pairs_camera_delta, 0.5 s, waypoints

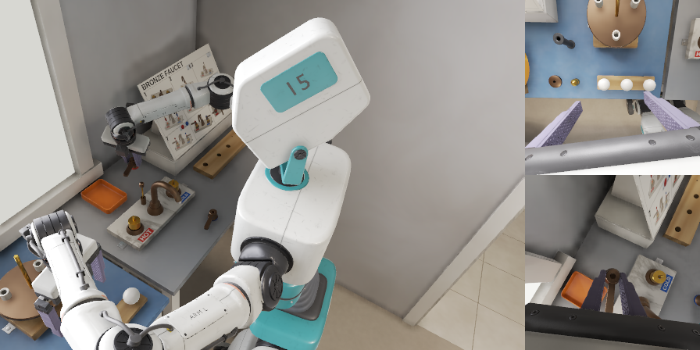R -430 -49 1303, -16 38 91, 96 28 5, 27. L -403 282 868, -14 71 69, 32 -62 71, 128. Base. Camera 1087, 14 -71 -69

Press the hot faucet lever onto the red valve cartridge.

R: position x=+27 y=+89 z=-101 rotation rx=-3.1 ry=+13.3 rz=+6.9 grip=-27 | L: position x=+0 y=+0 z=+0 | base forward=+0 left=+0 turn_left=+0.0
